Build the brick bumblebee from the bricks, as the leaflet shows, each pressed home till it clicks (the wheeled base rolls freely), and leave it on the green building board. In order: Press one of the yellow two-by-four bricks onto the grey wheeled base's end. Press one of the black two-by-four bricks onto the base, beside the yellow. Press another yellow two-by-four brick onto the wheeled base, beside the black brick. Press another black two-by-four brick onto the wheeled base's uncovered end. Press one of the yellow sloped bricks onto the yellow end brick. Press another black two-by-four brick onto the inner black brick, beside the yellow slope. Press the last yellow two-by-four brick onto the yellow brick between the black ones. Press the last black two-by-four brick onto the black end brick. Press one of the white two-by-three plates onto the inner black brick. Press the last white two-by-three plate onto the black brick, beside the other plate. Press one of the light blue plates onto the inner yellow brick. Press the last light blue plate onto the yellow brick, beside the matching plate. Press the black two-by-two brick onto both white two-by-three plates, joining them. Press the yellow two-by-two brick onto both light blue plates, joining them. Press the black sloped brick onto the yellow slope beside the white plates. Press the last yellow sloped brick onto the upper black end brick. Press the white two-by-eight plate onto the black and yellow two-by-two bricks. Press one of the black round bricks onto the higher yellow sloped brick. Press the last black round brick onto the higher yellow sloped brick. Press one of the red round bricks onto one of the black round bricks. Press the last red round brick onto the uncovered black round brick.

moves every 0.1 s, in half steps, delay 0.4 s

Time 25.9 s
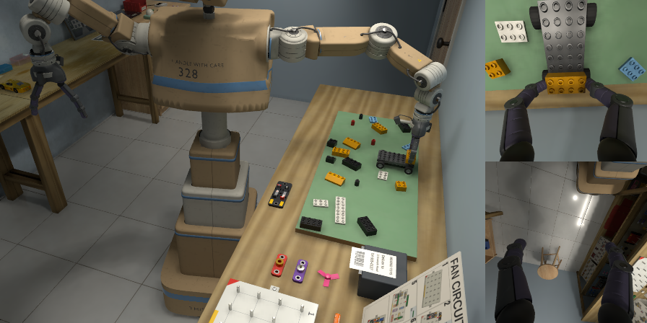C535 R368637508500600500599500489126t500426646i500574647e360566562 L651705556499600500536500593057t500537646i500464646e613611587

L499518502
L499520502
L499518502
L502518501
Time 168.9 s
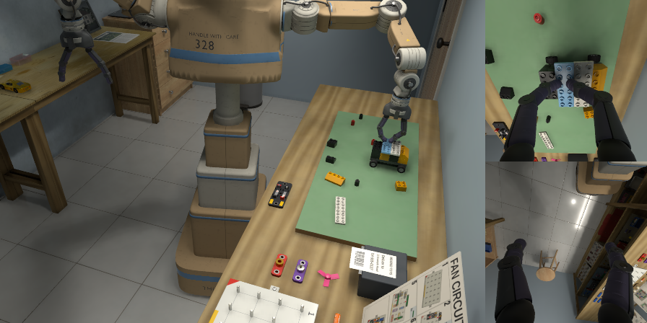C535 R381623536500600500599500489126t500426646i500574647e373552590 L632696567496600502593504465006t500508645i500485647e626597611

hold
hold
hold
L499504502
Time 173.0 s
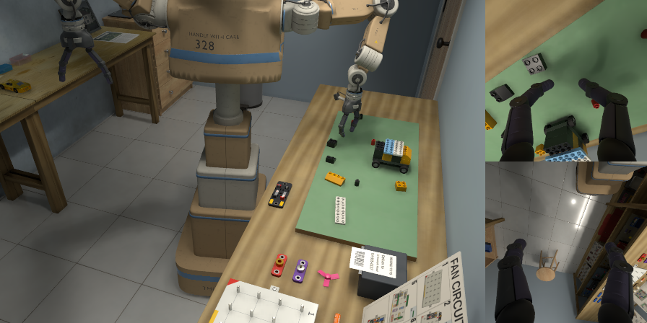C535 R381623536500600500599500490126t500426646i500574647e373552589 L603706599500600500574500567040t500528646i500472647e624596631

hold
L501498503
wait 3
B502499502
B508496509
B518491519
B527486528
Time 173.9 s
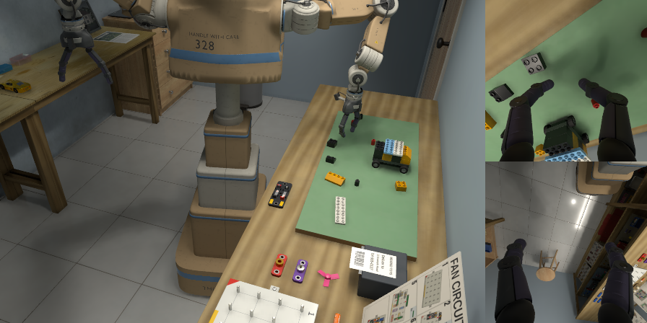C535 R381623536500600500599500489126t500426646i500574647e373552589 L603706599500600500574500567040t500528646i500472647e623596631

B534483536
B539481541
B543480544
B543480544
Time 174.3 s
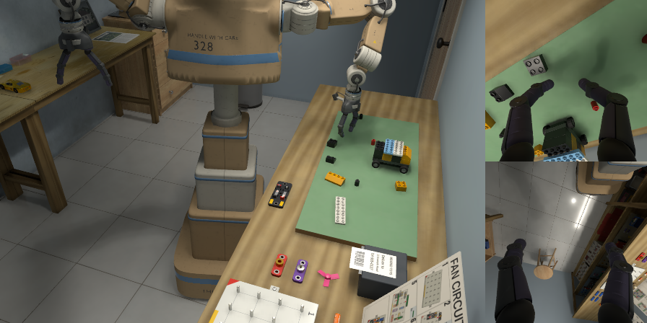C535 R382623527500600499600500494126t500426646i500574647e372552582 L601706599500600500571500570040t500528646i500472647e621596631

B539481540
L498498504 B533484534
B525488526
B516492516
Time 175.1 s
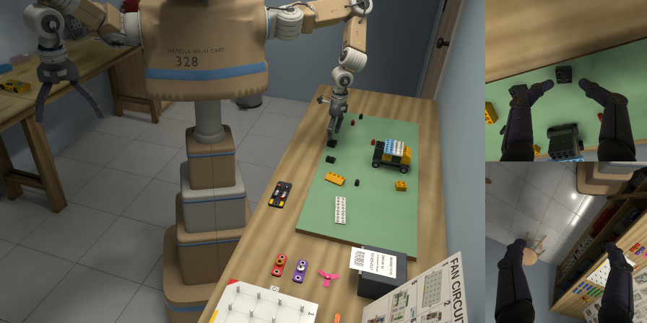C535 R390624476500600500599500515126t500426646i500574647e368552529 L588706595500600500555500584040t500528646i500472647e600596632

L494506493500496500500
L495512496500496500500
L498520499
L499526502
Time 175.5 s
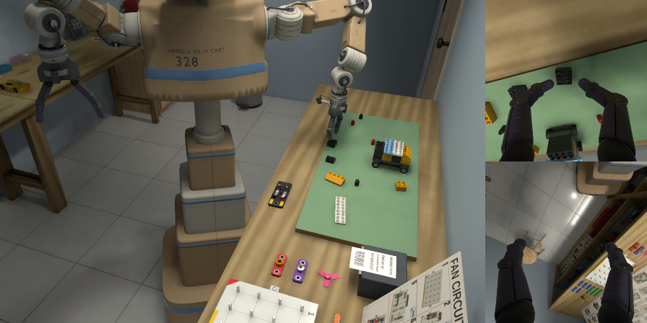C535 R391623476500600500599500516126t500426646i500574647e368552526 L588706595500600500553500585040t500528646i500472647e600596631

L499524502e513506471
L497516501e512502473
hold
hold
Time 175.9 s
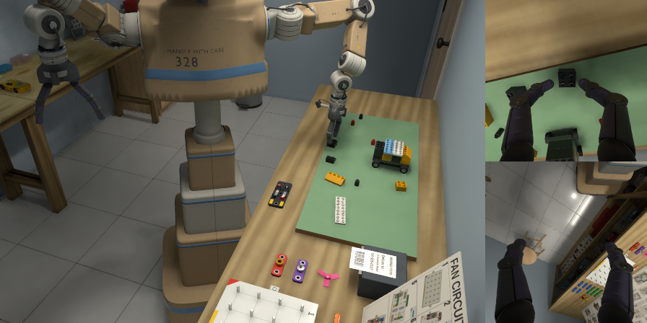C535 R390623476500600500599500516126t500426646i500574647e369552526 L587710594500600500551500586040t500528646i500472647e601597628

hold
Lt500496500i500506500
hold
Lt500496500
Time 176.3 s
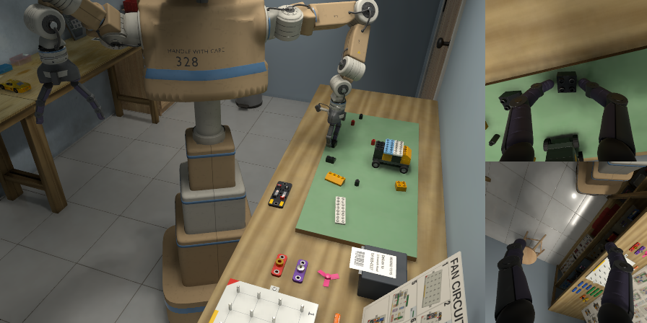C535 R391623476500600500599500516126t500426646i500574647e369552526 L587713594500600500551500586040t500528646i500472647e603598623

Lt500496501i500506500
Lt500496501i500506500
Lt500499500i500502499
Lt500488495i500518493
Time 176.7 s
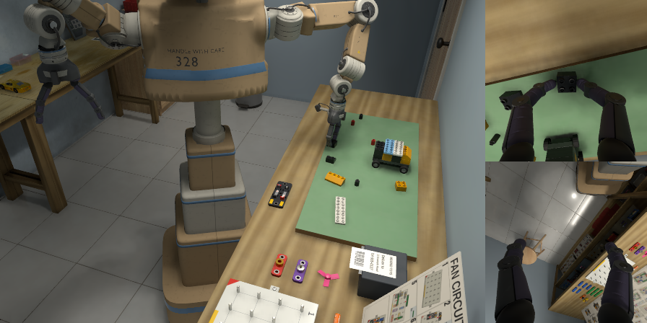C535 R390623476500600500599500516126t500426646i500574647e369552526 L587713594500600500551500586032t500525646i500477647e603598624

Lt500477489i500533483
Lt500470485i500542475
Li500542475
Li500543475
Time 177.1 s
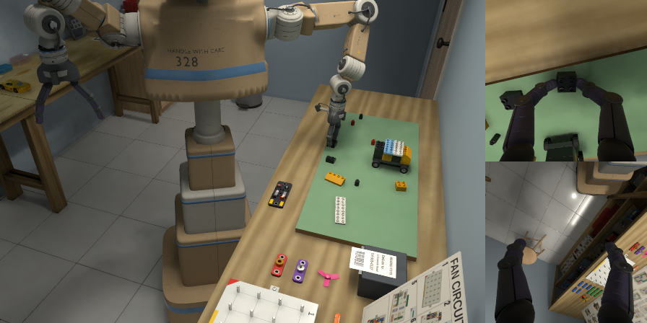C535 R390623476500600500599500516126t500426646i500574647e369552526 L587713594500600500551500586029t500524647i500479647e603598624

hold
hold
L499486502
L500468500
L504444495500498500500
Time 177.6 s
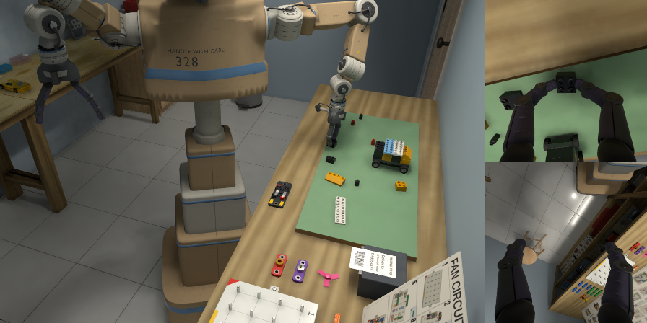C535 R390623476500600500599500516126t500426646i500574647e369552526 L587713594500600500551500586025t500521645i500480646e603598624

L516424490500496500500
L539416478500494500500
L559422461500492500500
L580440449500490500500
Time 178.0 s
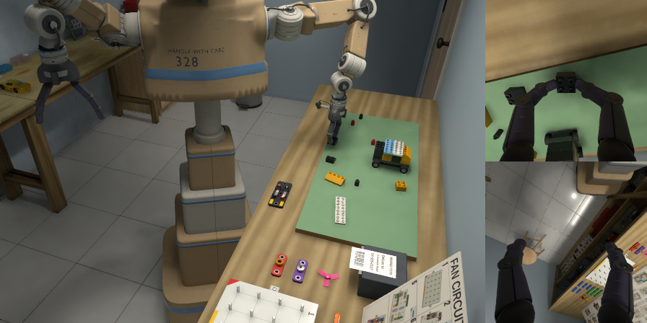C535 R391623476500600500599500516126t500426646i500574647e369552526 L588709593500600500551500586025t500521645i500480646e602597626

L591462440500490500500
L595480435501490498500
L598490434501490498500
L595496435499490497500
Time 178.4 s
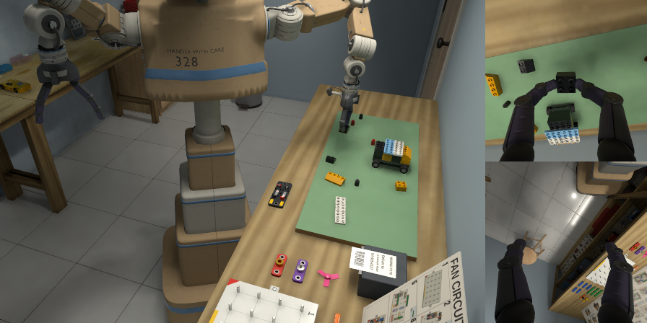C535 R390623476500600500599500516126t500426646i500574647e369552526 L598692587500600499547501588025t500521645i500480646e599591631

L594496437499490497500
L585496442499490497500
L575498451500492496500
L550502468
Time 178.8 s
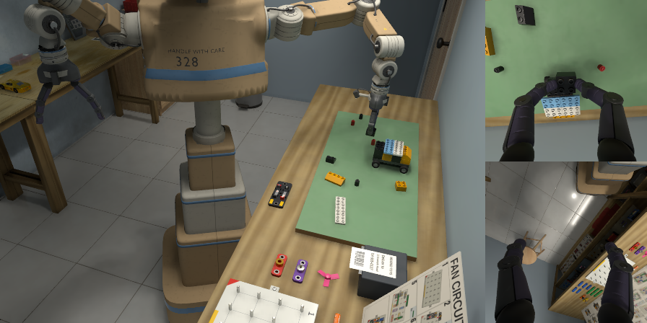C535 R391623476500600500599500516126t500426646i500574647e369552526 L619689572499600499540501592025t500521645i500480646e604594620

L523506484501498498500
L509504495
L502502501
L499500502499500497500
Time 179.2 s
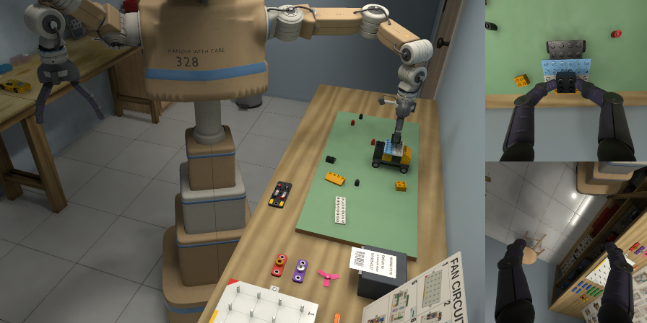C535 R391623476500600500599500516126t500426646i500574647e369552526 L637689561500600499534501594025t500521645i500480646e608600604

L497498501499500497500
hold
hold
L500496504
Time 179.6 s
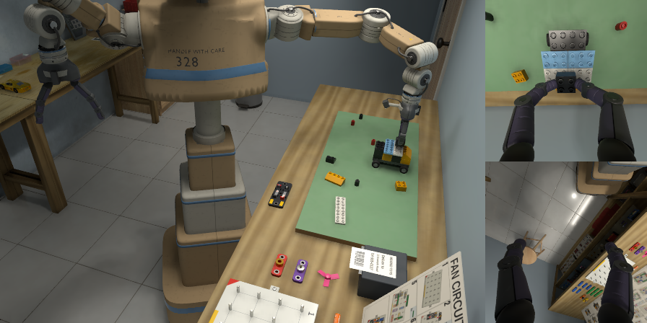C535 R390623476500600500599500516126t500426646i500574647e368552526 L639690559500600499533501594025t500521645i500480646e609602599

L499496506500502500500
L499500506
L499504506499502502500
L498506504
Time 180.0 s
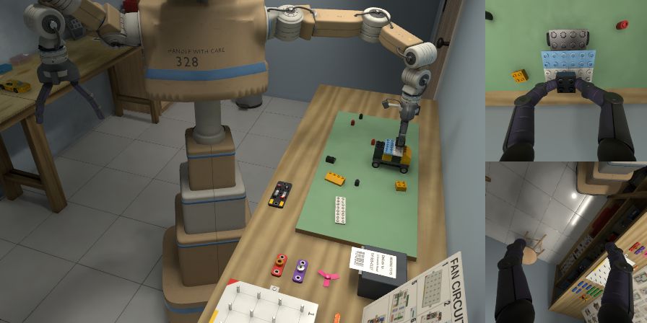C535 R390623476500600500599500516126t500426646i500574647e369552526 L639690559501600499533501594025t500521645i500480646e609601599

L497506501500500500500
L497504501
hold
hold
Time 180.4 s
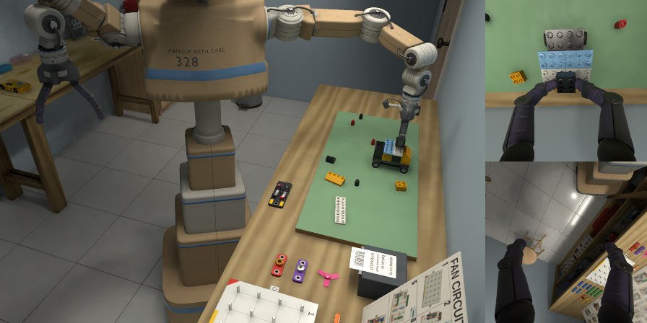C535 R391623476500600500599500516126t500426646i500574647e369552526 L640691560500600499535501594025t500521645i500480646e609602600

hold
hold
hold
hold
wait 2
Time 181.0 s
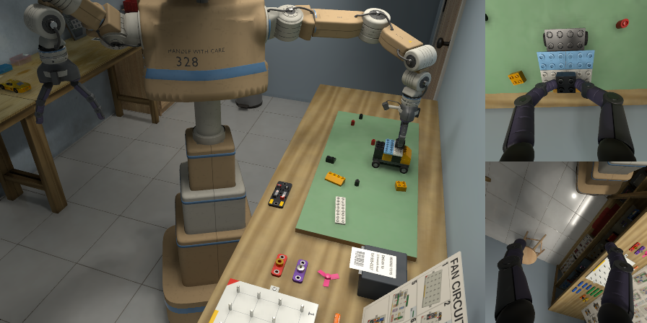C535 R391623476500600500599500516126t500426646i500574647e369552526 L640693560500600499534501594025t500521645i500480646e609602599

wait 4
L497498503
hold
L497498503
L497498503
L497498503
L497500503
L497502501
L497504501
L497508501
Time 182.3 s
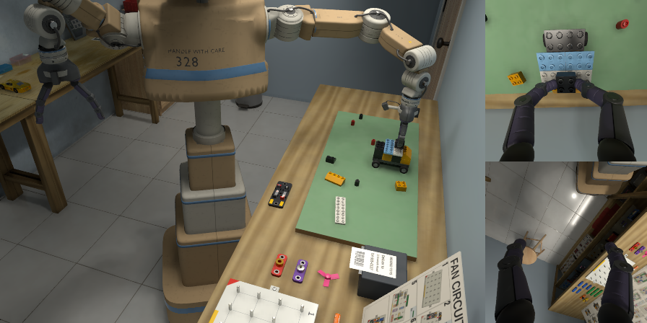C535 R391623476500600500599500516126t500426646i500574647e369552526 L639693560500600499534501594025t500521645i500480646e609602599

L497512501
L497514501
hold
L500514500
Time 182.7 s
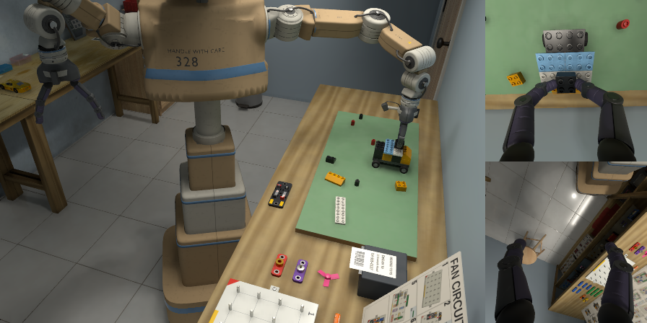C535 R390623476500600500599500516126t500426646i500574647e369552526 L639694560500600499534501594024t500521645i500480646e609602599

hold
hold
hold
L497508501
